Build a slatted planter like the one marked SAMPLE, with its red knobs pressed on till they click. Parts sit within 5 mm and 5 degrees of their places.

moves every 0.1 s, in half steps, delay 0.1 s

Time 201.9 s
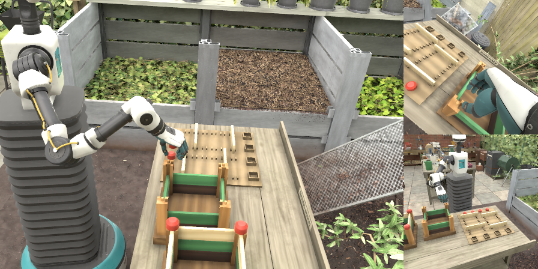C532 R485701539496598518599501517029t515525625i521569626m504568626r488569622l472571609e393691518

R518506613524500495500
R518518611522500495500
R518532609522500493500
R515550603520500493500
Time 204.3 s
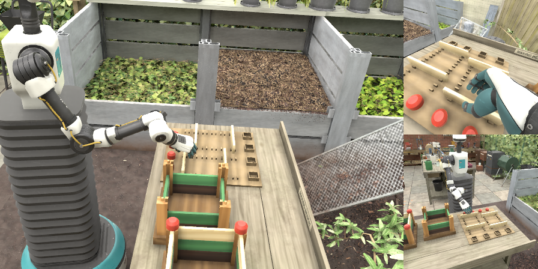C532 R494739595498588547599497510029t515525625i521569626m504568626r488569622l472571609e392712570

R498498500
hold
hold
R498518498504500500500t500506500i500494500m500494500r500495500l500495500
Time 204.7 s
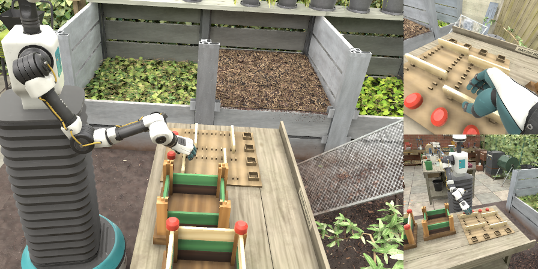C532 R494741595497588547600498509029t515525625i521569626m504568626r488569622l472571609e392713571

R500538492508500500500
R497552490t500506500i500494500m500494500r500495500l500495500
R498544496t500505500i500494500m500494500r500495500l500494500
R498528500t500505500i500494500m500494500r499495500l500494500
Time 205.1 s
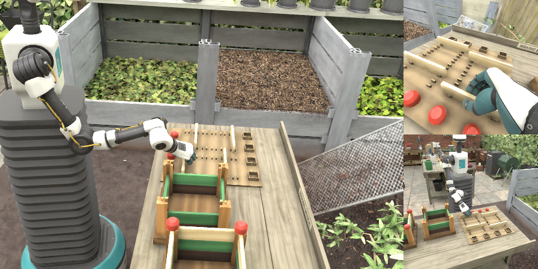C532 R494747594497587550600498509017t515531625i521563626m504562626r488564622l472566609e392713568

R498510504500500500500t500505500i500494500m500494500r500495500l500494500
Rt500502499i500498499m500499499r500494500l500493500
Rt501506498i499496499m500499499r500493500
Rt501511496i499494498m500498498
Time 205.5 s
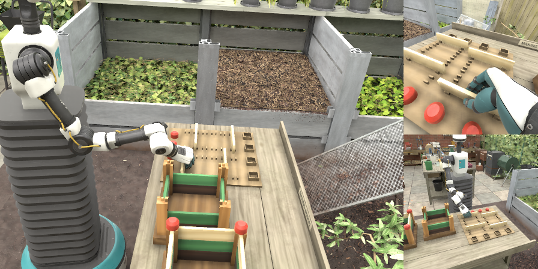C532 R494751594497587550600498509010t515534625i522558626m504558626r488558622l472558610e391713568

Rt501514495i499492497m500496498r500498499
Rt501513496r501496498
Ri500491497m500496499l501499500
Rr500497499
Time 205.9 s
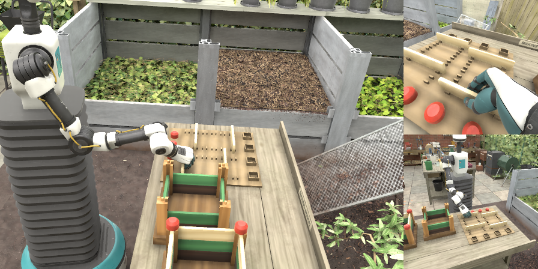C532 R494751594497587550600498509008t515536624i521559626m504558625r487556622l472555609e391713569

hold
hold
R496490502
R496466502
R498434500
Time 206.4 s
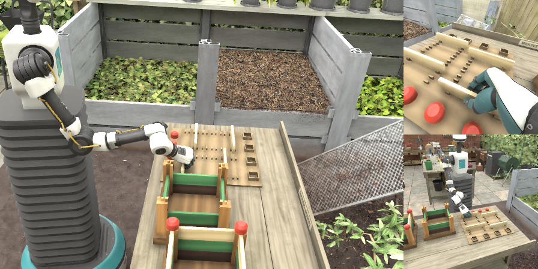C532 R494751594497587550600498509008t515535624i522558626m504558626r487556622l473554609e391713569

R501406488498500500500
R507396472494500500500
R513396449490500499500
R519404435488498499500
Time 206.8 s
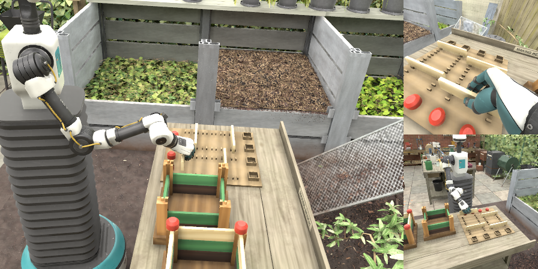C532 R495736592497587549600498509008t515535624i522558626m504557626r487555622l473554609e394712567

R522408427486498499500
R522410425486498499500
R520412427486500499500
R518412427486498499500
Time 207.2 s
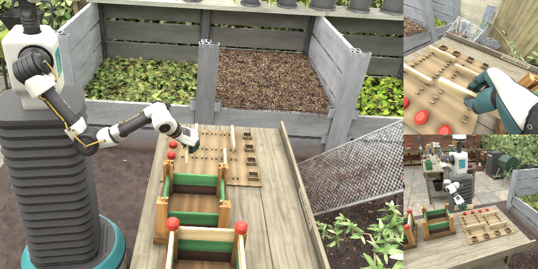C532 R499719578498591541599498510008t515535624i522558626m504557626r487555622l473554609e402706557

R516412425486498499500
R512416421484498499500
R504422416484500499500t499513496i499492497r501497499
R493430412482500499500
